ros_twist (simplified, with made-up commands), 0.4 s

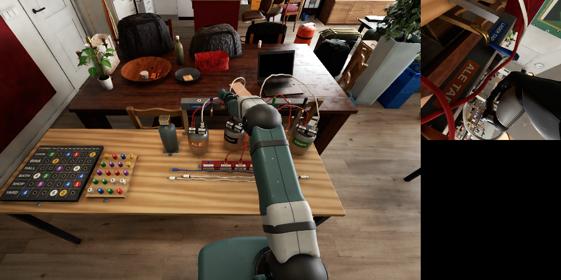R 899 47 330, 80 -52 -30, 55 84 1, 0, tips 17 37 106, 19 53 107, 7 44 71. Base. Camera 17 172 950, 65 -1 -76, -1 -100 0

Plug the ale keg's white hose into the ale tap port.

twist: {linear: {x: 0.000, y: -0.003, z: -0.063}, angular: {x: 0.01, y: 0.00, z: 0.00}}
gripper: {position: 0.000}
thumb: {thumb_x: 0.000, thumb_y: 0.000, thumb_z: 0.000}
index: {index_x: 0.000, index_y: 0.000, index_z: 0.000}
middle: {middle_x: 0.000, middle_y: 0.000, middle_z: -0.011}
cmd_vel: {linear: {x: 0.000, y: 0.000}, angular: {z: 0.000}}
